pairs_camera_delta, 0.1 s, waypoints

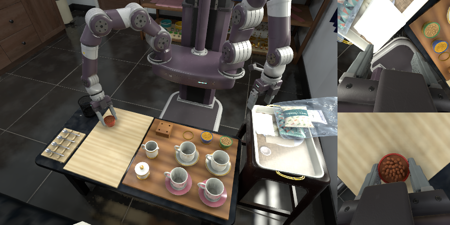R -309 40 1041, 31 88 35, -79 45 -41, 56. L 385 -40 854, 1 69 73, -93 27 -24, 78. Base. Camera 822, -1 -69 -73

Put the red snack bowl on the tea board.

R: position x=+20 y=-34 z=-37 rotation rx=-0.1 ry=-0.4 rz=-0.3 grip=-11 | L: position x=+1 y=+0 z=+0 rotation rx=+0.1 ry=-0.1 rz=+0.1 | base forward=+0 left=+0 turn_left=+0.0
